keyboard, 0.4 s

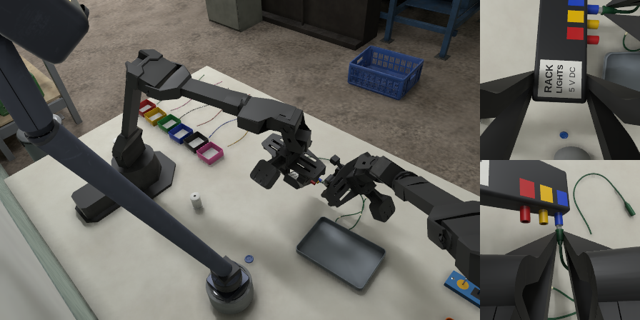R 138 705 629, -38 75 54, 73 -11 67, 6. L 55 670 619, 2 99 15, 70 9 -71, 43. Camera 789, -8 69 72, 99 11 0

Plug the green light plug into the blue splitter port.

R> d1 w2 e1 x6 L> d4 s3 k1 e1 l1 x10
